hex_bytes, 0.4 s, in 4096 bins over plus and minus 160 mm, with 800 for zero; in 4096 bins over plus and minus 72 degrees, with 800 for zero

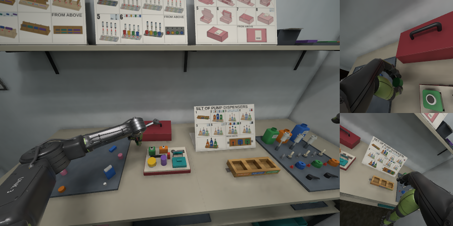R 383 142 159, 0 100 -1, 17 1 99, 96, tips 15 -12 123, 21 106 124, 4 106 125, -13 107 122, -28 104 102. L -190 503 505, 1 100 1, 56 0 -83, 19, tips 14 -30 124, 24 -63 125, 6 -66 125, -10 -43 56, -22 -42 51. Base. Head 10 30. Camera 605, 0 51 86, 100 0 0

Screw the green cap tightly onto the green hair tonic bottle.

7ED800805800800800000800800800800800800800800800800800800800800800A61AE27B780F8086E5F4C800800800800800800800800800800800800800800800800800800800800
